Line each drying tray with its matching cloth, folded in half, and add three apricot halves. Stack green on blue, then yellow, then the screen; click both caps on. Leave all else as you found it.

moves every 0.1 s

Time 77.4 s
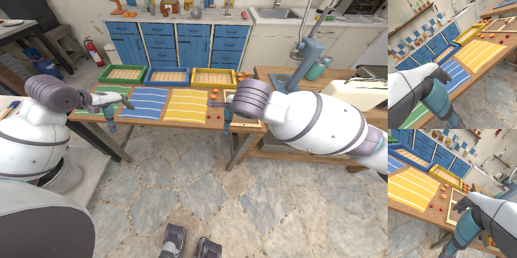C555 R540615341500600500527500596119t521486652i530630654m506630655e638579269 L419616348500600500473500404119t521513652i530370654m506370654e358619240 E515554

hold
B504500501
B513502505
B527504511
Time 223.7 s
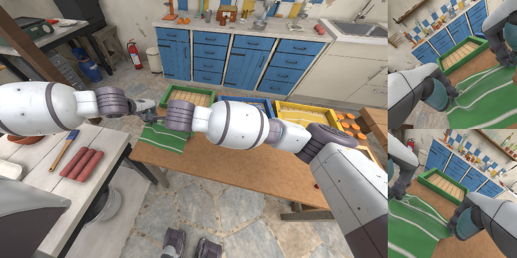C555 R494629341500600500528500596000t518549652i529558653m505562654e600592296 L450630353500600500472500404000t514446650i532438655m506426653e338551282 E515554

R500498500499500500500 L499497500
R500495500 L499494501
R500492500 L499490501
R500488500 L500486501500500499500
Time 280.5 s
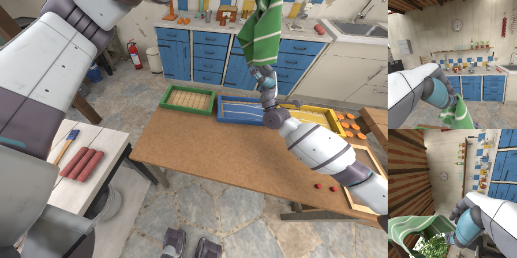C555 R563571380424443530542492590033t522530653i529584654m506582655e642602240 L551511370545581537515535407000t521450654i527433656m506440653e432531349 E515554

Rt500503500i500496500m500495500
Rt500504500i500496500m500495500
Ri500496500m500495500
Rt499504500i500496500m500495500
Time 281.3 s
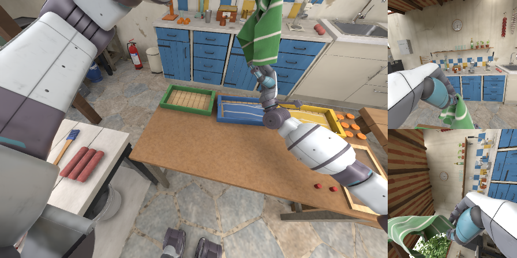C555 R563571380424443530542492590012t521539653i529574654m506569655e642602240 L551511370545581537515535407000t521450654i527433656m506440653e432531349 E515554

Rt500504500i500495500m500495499
Rt500504500i500495500m500497500
Rt500504500i500495500
Rt500505500i500495500
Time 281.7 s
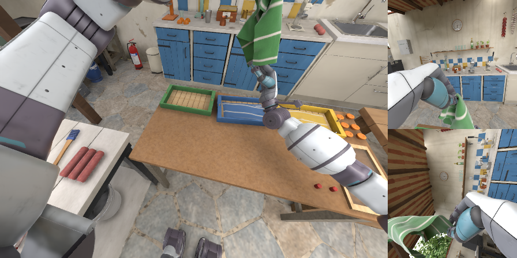C555 R563571380424443530542492590002t522544653i529568655m506565655e642602240 L551511370545581537515535407000t521450654i527433656m506440653e432531349 E515554

Rt500505500i500495500
Rt500505500
Rt500505500i500496500m500497500
Rt500506500i500495499m500496500
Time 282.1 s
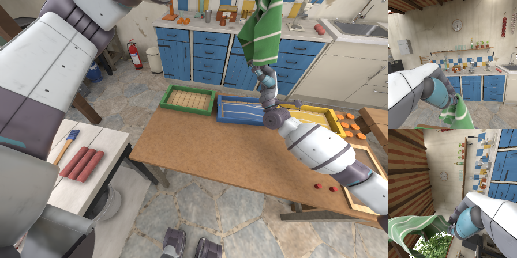C555 R563571380424443530542492590000t521548654i530566656m506563655e642602240 L551511370545581537515535407000t521450654i527433656m506440653e432531349 E515554

Rt500506500
Rt500504499m500499500
Rt501514495i500489496m500496498
Rt503525491i499482493m500492496
Rt504532486i498477490m501490494
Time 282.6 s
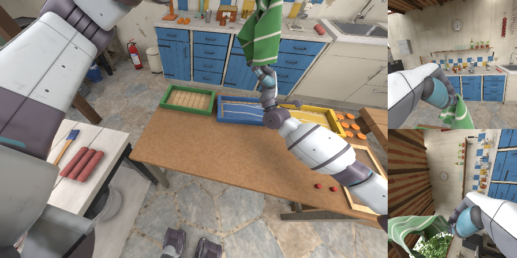C555 R563571380424443530542492590000t521549654i530564655m506561654e642602240 L551511370545581537515535407000t521450654i527433656m506440653e432531349 E515554

hold
hold
Rt503529487
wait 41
R500500500499500499500 L499500500
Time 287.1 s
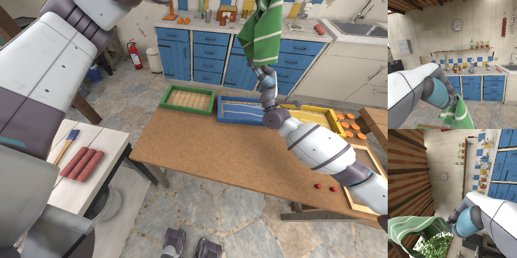C555 R563571380424443530542492590000t522551653i532563655m507559653e642602240 L551511370545581537515535407000t521450654i527433656m506440653e432531349 E515554

R500499499499500498500 L497501501500501499500
R501496498499501495500 L494502501500502498500
R502493497498501491500e511487494 L490504502500503497500
R503490496497502487500e516481491 L486505503500505495500
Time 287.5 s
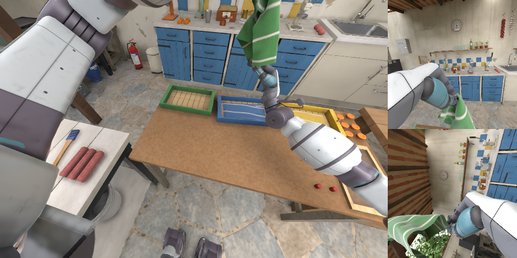C555 R563570379420449532542491590000t522551653i532563655m507559653e644600239 L549511370548580536513534407000t521450654i527433656m506440653e428533349 E515554

R503488495496502485500 L483506504500506494500
R503488495495502484500 L481508505500506494500
R503486495496502483500 L481507505500506494500
R504487495496502483500 L482508506500506493500
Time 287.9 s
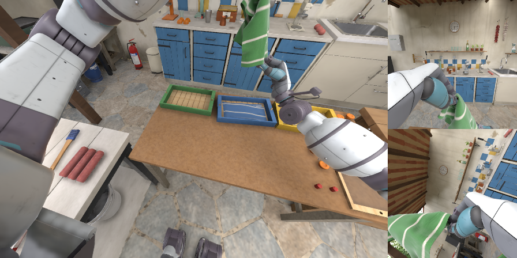C555 R564566377412469537542487590000t522552653i533563655m507557652e650592234 L543514372556576532508534406000t521450654i527433656m506440653e416542346 E515554

R503488496496502483500 L482507505500506493500e467521489
R500489496496501485500e488526487 L484507505500506494500e470517488
R499490495497501487500e477544490 L486505504500505495500
R502492495497501488500e476542494 L487506504500505495500
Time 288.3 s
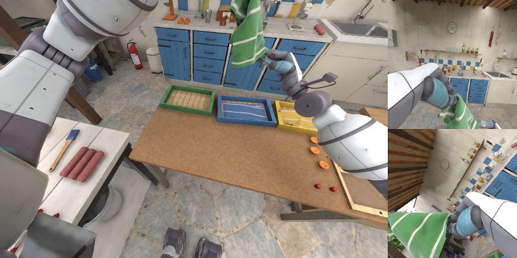C555 R564563376409490540541483590000t522552653i533563655m507557652e647600230 L537516373565571527504533406000t521450654i527433656m506440653e405549342 E515554

R504489496497502487500e488520498 L486506504500505495500
R503488496496502485500e499501502 L484507505500506494500
R502487495496502484500e506488504 L482507505500506493500
R501487495496502483500e510482505 L481508505500506493500
